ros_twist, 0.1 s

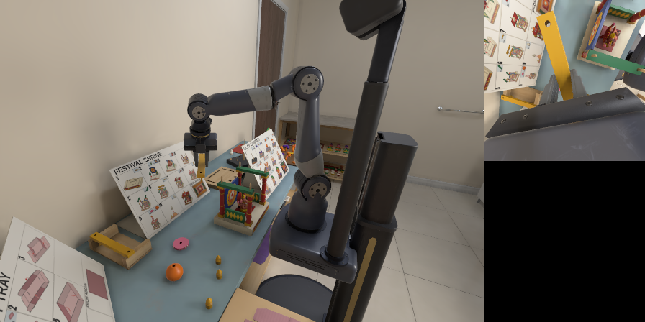R 446 157 291, 15 -21 -97, -84 -54 -1, 25. Base. Camera -4 801 632, 37 -84 -39, -91 -42 3

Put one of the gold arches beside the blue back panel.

twist: {linear: {x: -0.089, y: -0.169, z: -0.002}, angular: {x: -0.01, y: 0.03, z: -0.67}}
gripper: {position: 0.001}
cmd_vel: {linear: {x: 0.000, y: 0.000}, angular: {z: 0.00}}
